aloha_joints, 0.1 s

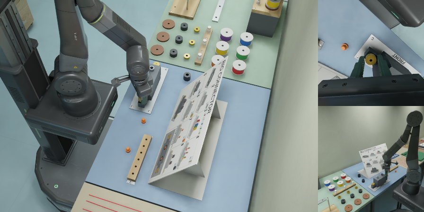R joints -25 16 128 5 35 159, 303 57 59, 0 6 -100, -68 73 4, 31. Torso joints 378. Base. Camera 604 -684 1188, -17 53 -83, 95 30 0
[-0.444, 0.279, 2.230, 0.091, 0.612, 2.767, 0.28, 0.378, 0.000, 0.000, 0.000]

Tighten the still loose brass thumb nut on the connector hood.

[-0.440, 0.260, 2.221, 0.095, 0.640, 2.447, 0.36, 0.378, 0.000, 0.000, 0.000]
